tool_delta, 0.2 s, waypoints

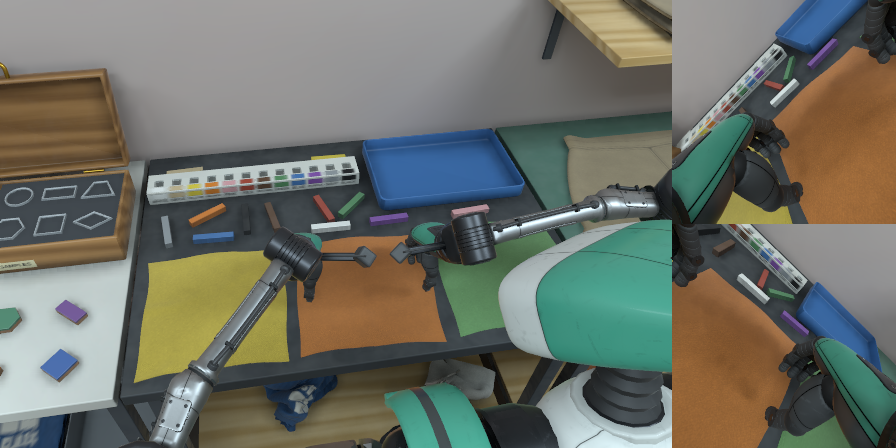R 160 749 614, -1 100 1, -24 -1 97, 48, tips 15 15 124, 21 78 125, 4 79 126, -12 79 122, -28 82 110. L -39 747 588, 0 100 1, -1 1 -100, 48, tips 15 -16 124, 21 -78 125, 4 -78 126, -12 -79 122, -28 -81 109. Base. Camera 1593, 1 72 70, 100 -1 0

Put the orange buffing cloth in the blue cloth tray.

R500500505500500500501t500500500i500500500m500500500r500500500l500500500 L500500505500500500501t500500500i500500500m500500500r500501500l500500500
